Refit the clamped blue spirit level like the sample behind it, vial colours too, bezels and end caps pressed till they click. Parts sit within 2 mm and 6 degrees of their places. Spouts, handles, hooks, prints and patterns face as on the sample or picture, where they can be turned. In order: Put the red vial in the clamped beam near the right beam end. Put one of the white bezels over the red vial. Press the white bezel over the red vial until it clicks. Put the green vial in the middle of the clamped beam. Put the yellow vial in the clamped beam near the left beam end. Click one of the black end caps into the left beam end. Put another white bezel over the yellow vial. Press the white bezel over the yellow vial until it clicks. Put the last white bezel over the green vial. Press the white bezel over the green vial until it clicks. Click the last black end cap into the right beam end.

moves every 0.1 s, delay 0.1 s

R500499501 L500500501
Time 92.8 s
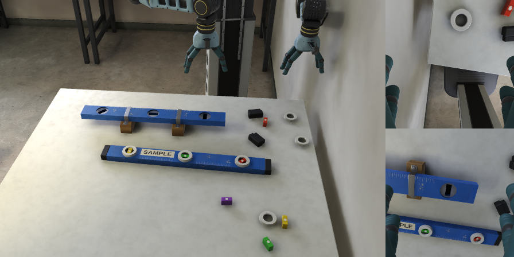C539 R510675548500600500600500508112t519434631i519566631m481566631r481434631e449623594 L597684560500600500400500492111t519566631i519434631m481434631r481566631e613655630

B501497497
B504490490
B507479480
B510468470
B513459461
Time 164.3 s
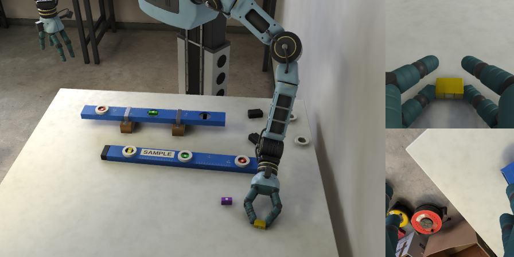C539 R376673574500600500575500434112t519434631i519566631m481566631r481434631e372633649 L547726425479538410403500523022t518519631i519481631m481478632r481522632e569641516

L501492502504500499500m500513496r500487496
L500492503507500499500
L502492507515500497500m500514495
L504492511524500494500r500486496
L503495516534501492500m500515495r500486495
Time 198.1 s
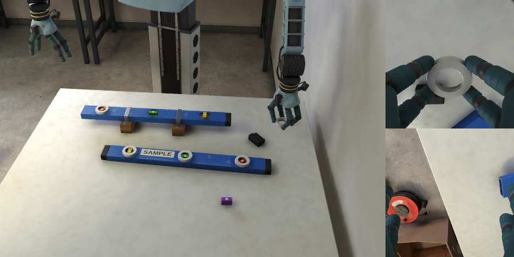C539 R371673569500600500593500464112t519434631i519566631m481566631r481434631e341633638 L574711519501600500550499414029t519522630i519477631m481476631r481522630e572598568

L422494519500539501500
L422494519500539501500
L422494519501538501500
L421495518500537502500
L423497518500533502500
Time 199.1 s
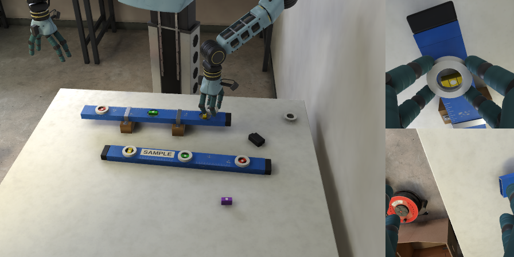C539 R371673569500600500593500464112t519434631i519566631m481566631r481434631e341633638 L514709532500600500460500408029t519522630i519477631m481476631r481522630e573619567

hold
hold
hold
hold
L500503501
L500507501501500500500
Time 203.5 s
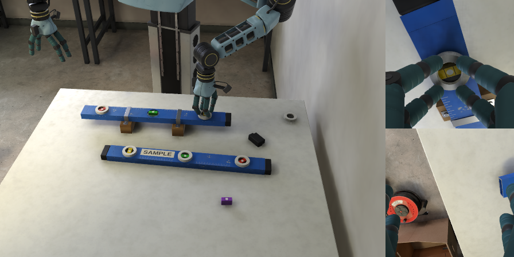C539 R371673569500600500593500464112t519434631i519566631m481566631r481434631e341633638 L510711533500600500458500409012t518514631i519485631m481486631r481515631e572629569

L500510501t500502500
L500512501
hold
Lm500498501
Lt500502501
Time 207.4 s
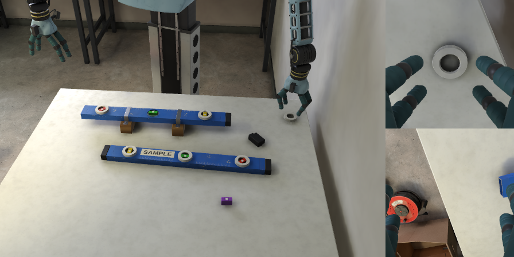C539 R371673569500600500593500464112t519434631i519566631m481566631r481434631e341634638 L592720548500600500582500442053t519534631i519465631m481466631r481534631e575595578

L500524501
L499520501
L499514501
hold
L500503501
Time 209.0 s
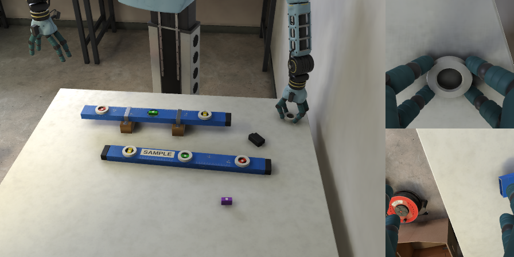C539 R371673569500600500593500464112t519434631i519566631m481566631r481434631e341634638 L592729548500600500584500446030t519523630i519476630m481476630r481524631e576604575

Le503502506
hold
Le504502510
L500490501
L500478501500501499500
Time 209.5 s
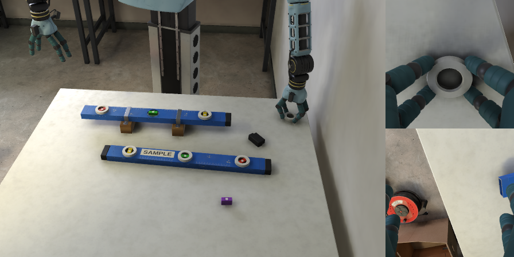C539 R371673569500600500593500464112t519434631i519566631m481566631r481434631e341633638 L592729548500600500584500446029t519522630i519477630m481477630r481523630e577604577

L496461501500506500500
L491448500500512500500
L473448499500518500500
L453456497500523500500
L437471495500526500500e488470500
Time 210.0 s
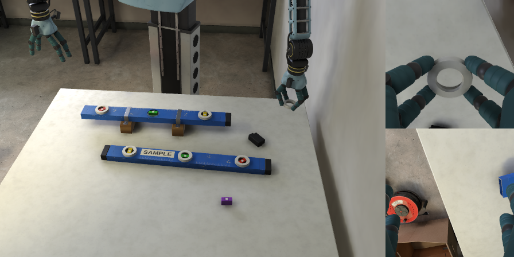C539 R371673569500600500593500464112t519434631i519566631m481566631r481434631e341633638 L587712548501600500576500435029t519522630i519477630m481477630r481523630e576592583

L428483494500528501500
L424492494500530501500
L422497495500531501500
L423499495500532501500
L423499495500532501500
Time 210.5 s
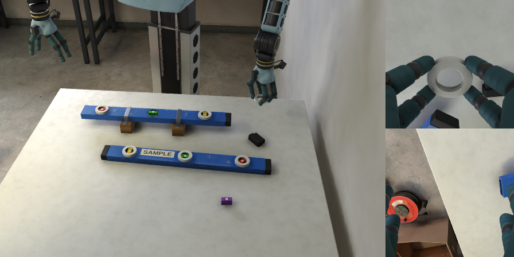C539 R371673569500600500593500464112t519434631i519566631m481566631r481434631e341633638 L558706545501600500543500410029t519522630i519477630m481477630r481523630e571584580

L424499495500532501500
L425499494499533501500
L425500494499533501500
L425500494500532501500
L425499494500532501500
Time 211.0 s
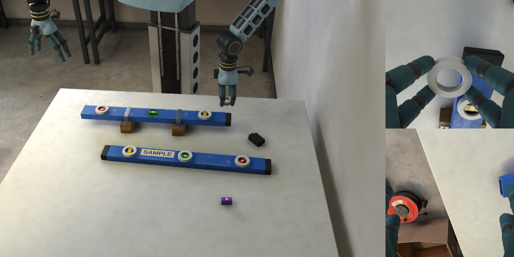C539 R371673569500600500593500464112t519434631i519566631m481566631r481434631e341633638 L526706543501600500498500400029t519522630i519477630m481477630r481523630e573596572

L425499494500531501500
L425499494499530501500
L424499494499529501500e464590479
L423499494499528501500e449580475
L422500495499527500500e440565471
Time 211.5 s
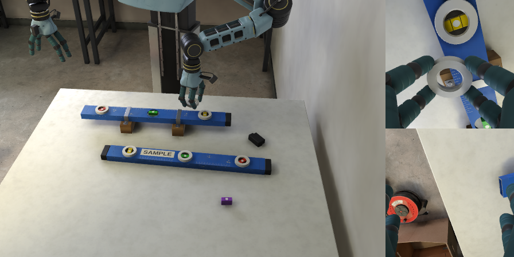C539 R371673569500600500593500464112t519434631i519566631m481566631r481434631e341633638 L496706540500600500455501411029t519522630i519477630m481477630r481523630e568631564

L425501496499525500500
L430503496499521500500
L444506497500515501500
L459508499500508501500
L477507500
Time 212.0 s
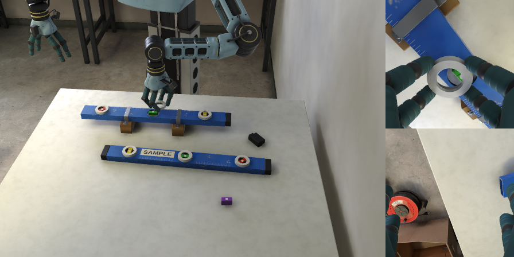C539 R370673569500600500593500464112t519434631i519566631m481566631r481434631e341633638 L467708538501600500430501428029t519522630i519477630m481477630r481523630e543652554

L489505501
L497502500
hold
hold
Lt499491498i501517494m501518494r501482494
hold
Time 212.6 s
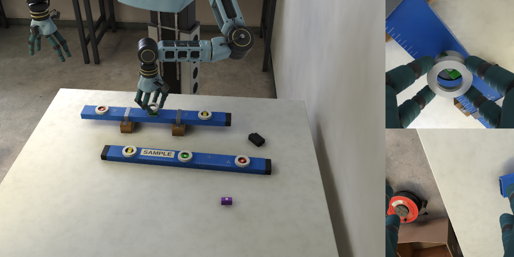C539 R371673569500600500593500464112t519434631i519566631m481566631r481434631e341633638 L463710537500600500429500429029t519522630i519477630m481477630r481523630e538655553

hold
hold
hold
L502504500
L502508500
L502510500
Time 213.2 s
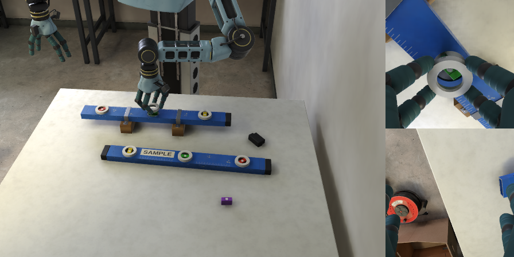C539 R370673569500600500593500464112t519434631i519566631m481566631r481434631e341633638 L463710537500600500429500429029t519523630i519477630m481477630r481523630e538655553

L501510500
L500508501
L500505501
L501503501
hold
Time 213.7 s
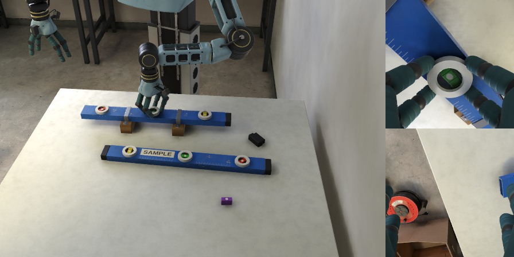C539 R371673569500600500593500464112t519434631i519566631m481566631r481434631e341633638 L463714537500600500429500429029t519523630i519477630m481477630r481523630e538656553

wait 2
Lt500495499i501509498m501509498r501491498
Lt500499500i500499500m500499500r500499500
Lt500502500i500498500m500498500r500502500
Lt500504500i500496500m500496500r500504500
Lt500508500i500494500m500494500r500507500
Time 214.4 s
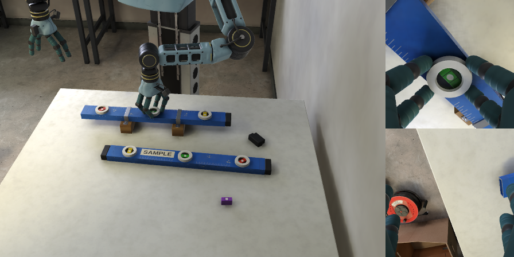C539 R370673569500600500593500464112t519434631i519566631m481566631r481434631e341633638 L463714537500600500429500429033t519524631i519474631m481474631r481525631e538656554

Lt500508500i500493500m500493500r500508500
Lt500505500m500495500r500508500
Lr500507500
L500496501
L500489501i500499501r500504501
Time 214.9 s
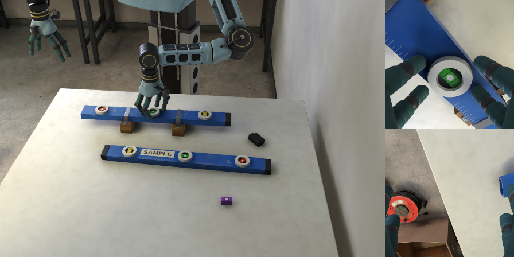C539 R371673569500600500593500464112t519434631i519566631m481566631r481434631e341633638 L463714537500600500429500429048t519532630i519468630m481468631r481533630e538656554

L500486501i500500501r500500501
L501489500r500497500
Li500501500
Lr500497500
hold
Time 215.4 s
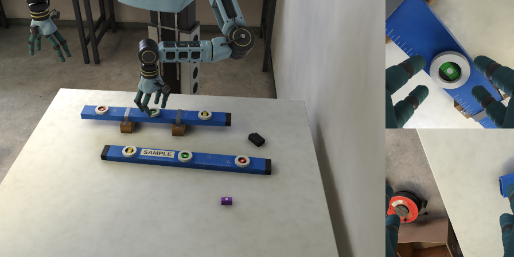C539 R371673569500600500593500464112t519434631i519566631m481566631r481434631e341633638 L463710537500600500429500429048t519532630i519468631m481468631r481533631e538655553

hold
Lt500489500i500512500m500512500r500489500
Lr500488500
Lt500489500i500512500m500512500r500488500
Lt500498501i500502500m500502500r500497500
Lt500492498i500513496m500512496r500487496
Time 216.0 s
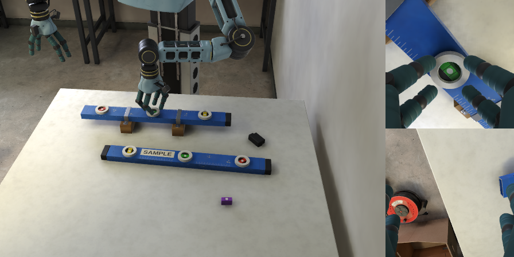C539 R371673569500600500593500464112t519434631i519566631m481566631r481434631e341633638 L463710537500600500429500429025t519521631i519479631m481479631r481521631e538655553

Lt500496500i500505500m500504500r500495500
Lt500496500
Lt500498500i500504500m500503500r500497500
Lt500486494i500521490m500521491r500479490
Lt500496499i500507498m500506498r500493498
L500501501t500490496i500515493m500515493r500484493
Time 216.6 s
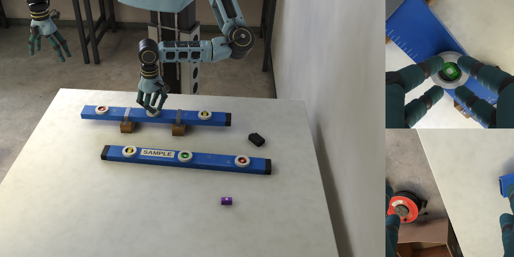C539 R371673569500600500593500464112t519434631i519566631m481566631r481434631e341633638 L463710537500600500429500429006t519513629i519490629m481489629r481510629e538655553

L500503501t500506503i500489504m500492504r500509504
L500505501
L500506501
L500506501
L500507501t499502501i500498501m500497501r500503501
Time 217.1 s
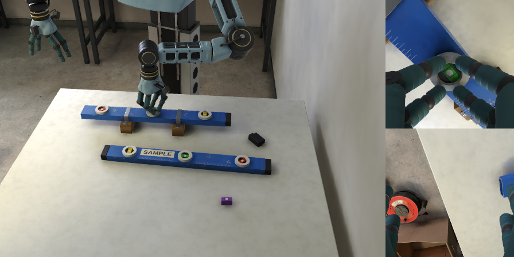C539 R371673569500600500593500464112t519434631i519566631m481566631r481434631e341633638 L463712537500600500429500429010t519513630i519487630m481488630r481512630e538655553

L501509501i500498501m500496501r500504501
L501511501t499503501
L501512501m500495502
Lt500503502i500497502r500505502
Lt500504502m500494502r500506502
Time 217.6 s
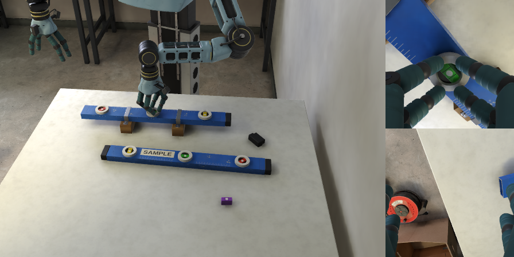C539 R371673569500600500593500464112t519434631i519566631m481566631r481434631e341633638 L463712537500600500430500429011t519513630i519486630m481488630r481512630e538655553

hold
Lm500493502r500507502
Lt499505503i500496503m500493503r500507503
L501510501t499512503i500489503m500485503r500515503
L501505501t499527501i500474501m500470501r500530501
L501498501t500539499i500460499m500456498r500543498
L505489499500498500500t500538497i500458497m500459497r500537497
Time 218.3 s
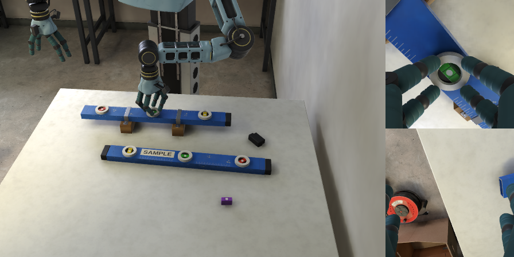C539 R370673569500600500593500464112t519434631i519566631m481566631r481434631e341633638 L463712537500600500430500429031t518528632i519481630m481473632r481527632e538655553

L513478498500495501500t501511499i500477499m500487499r500512499
L532479493500488501500t500496501i500499500m500504501r500496501
L551486487500480501500t500491501i500509501m500510501
L566494482501473500500m500508501r500494501
L573498479501469500500t500497500
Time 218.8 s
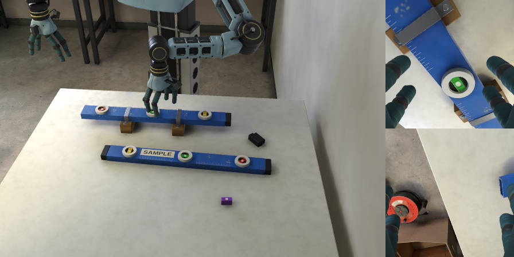C539 R370673569500600500593500464112t519434631i519566631m481566631r481434631e341633638 L474706534499600500441499419074t518544631i519454631m481454631r481545631e546651554

L576500478501466500500r500498500
L576500479500465500500
L575500479500463500500
L574500479500463500500
L575501478500463500500
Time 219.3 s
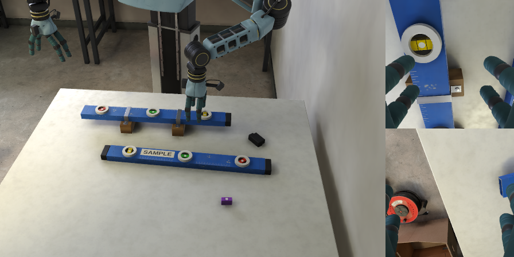C539 R371673569500600500593500464112t519434631i519566631m481566631r481434631e341633638 L505706525498600501487500401069t518542631i519457631m481457631r481543631e567632563

L575501478499463501500
L576503478499464500500
L575506479499466500500
L570513480499470500500
L562520483499475500500
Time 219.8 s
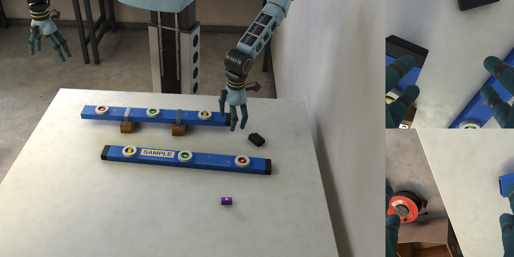C539 R371673569500600500593500464112t519434631i519566631m481566631r481434631e341633638 L536708515497600499538500407069t518542631i519457631m481457631r481543631e573611568

L544525488499482500500
L527526494
L512519499500495499500
hold
hold
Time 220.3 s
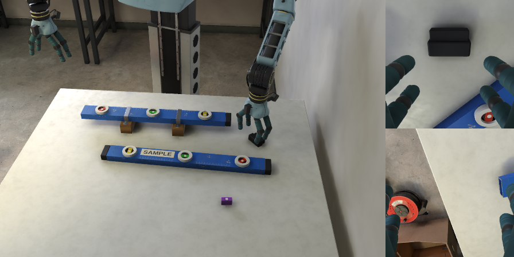C539 R371673569500600500593500464112t519434631i519566631m481566631r481434631e341633638 L551717511497600498556500417069t518542631i519457631m481457631r481543631e573613568

L500500501
hold
hold
L499508501
L499517501
L499524502
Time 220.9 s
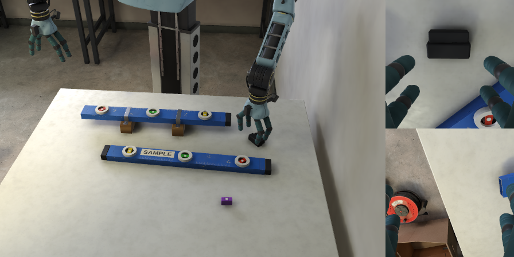C539 R371673569500600500593500464112t519434631i519566631m481566631r481434631e341633638 L551718511498600498556500417069t518542631i519457631m481457631r481543631e573615567

L500524501
L499520502
L499514501499500500500
L500508501
L500503501
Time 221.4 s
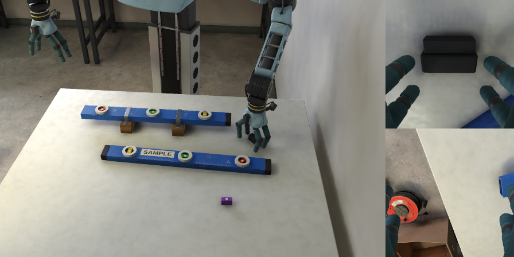C539 R371673569500600500593500464112t519434631i519566631m481566631r481434631e341633638 L551727511497600498556500417069t518542631i519457631m481457631r481543631e572622567

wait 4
L499499501
hold
hold
hold
Lt500494500i500506500m500506500r500494500
Lt500488500i500513500m500512500r500488500
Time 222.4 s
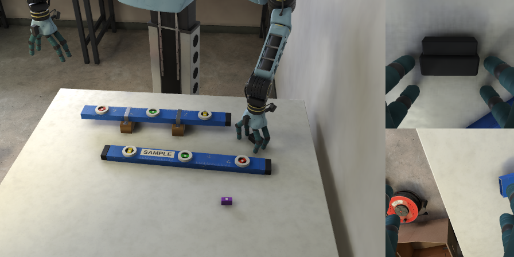C539 R371673569500600500593500464112t519434631i519566631m481566631r481434631e341633638 L550728511497600498556500417069t518542631i519457631m481458631r481543631e572623567

Lt500488500m500512500
Lt500488500i500512500m500512500r500488500
Lt500501500i500499500m500512500r500488500
Lt500494498i500511498m500508498r500492498
Lt500482495i500530492m500523492r500477492
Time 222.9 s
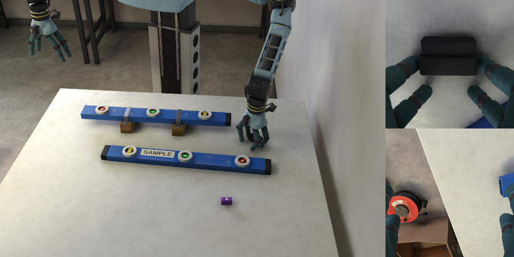C539 R371673569500600500593500464112t519434631i519566631m481566631r481434631e341633638 L550728511497600498556500417052t518533632i519464631m481474631r481527631e572623567

Lt500470490i500544482m500535482r500465482
L500497501t500469488i500547478m500534481r500466481
L500489502t500465487i500550476m500523486r500476486
L500479502m500518489r500482489
L500464501r500482490
